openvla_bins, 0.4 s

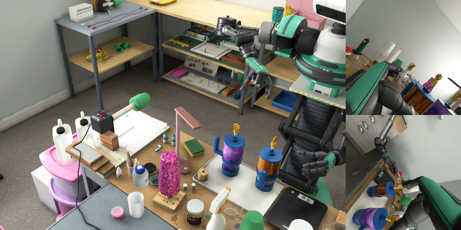R 332 -92 1320, -23 95 21, 75 31 -59, 96, tips 15 -12 123, 24 102 126, 7 106 125, -10 40 66, -21 40 59. L 506 174 1272, -99 -5 16, 16 -37 91, 96, tips 15 13 123, 21 -106 124, 4 -106 125, -12 -107 121, -28 -102 104. Base. Camera 1051, 0 -81 -58

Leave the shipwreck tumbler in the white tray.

done
